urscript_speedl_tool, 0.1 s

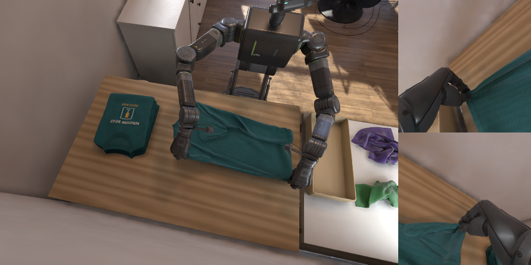R -81 931 289, -3 100 -8, -37 -8 -92, 0, tips 14 42 126, 22 53 126, 1 50 126, -12 47 122, -27 49 109. L 431 1003 180, -2 100 -6, 29 6 95, 0, tips 15 -38 126, 20 -51 126, 6 -51 126, -12 -47 122, -27 -49 109. Base. Camera 1070, -1 92 40, 100 1 0

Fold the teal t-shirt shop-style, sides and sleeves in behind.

speedl(in_tool([0.002, 0.058, 0.097, -0.17, -0.02, -0.02]), a=5) # right
rq_move(255) # right
set_thumb([0.000, 0.000, 0.000]) # right
set_index([0.000, 0.000, 0.000]) # right
set_middle([0.000, 0.000, 0.000]) # right
set_ring([0.000, 0.000, 0.000]) # right
set_little([0.000, 0.000, 0.000]) # right
speedl(in_tool([0.002, -0.029, 0.042, 0.07, 0.02, 0.00]), a=5) # left
rq_move(255) # left
set_thumb([0.000, 0.000, 0.000]) # left
set_index([0.000, 0.000, 0.000]) # left
set_middle([0.000, 0.000, 0.000]) # left
set_ring([0.000, 0.000, 0.000]) # left
set_little([0.000, 0.000, 0.000]) # left
set_base([0.000, 0.000, 0.00])
